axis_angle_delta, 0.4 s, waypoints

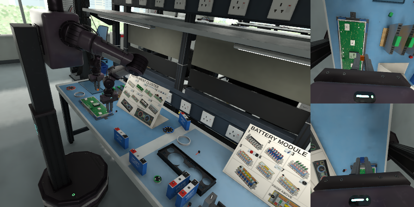R 254 -151 107, 0 0 -100, -100 0 0, 12. L 307 146 142, 0 0 -100, 100 -1 0, 12. Base. Camera -240 -1115 764, 61 63 -48, 75 -65 9

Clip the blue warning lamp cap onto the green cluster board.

right position: 0.0 -0.2 0.0; rotation: 0.99 0.13 -0.06 0.1; gripper: 0.7
left position: 0.0 -0.1 0.0; rotation: 0.99 0.11 0.00 0.2; gripper: 0.0
base: -3.5 7.0 0.0
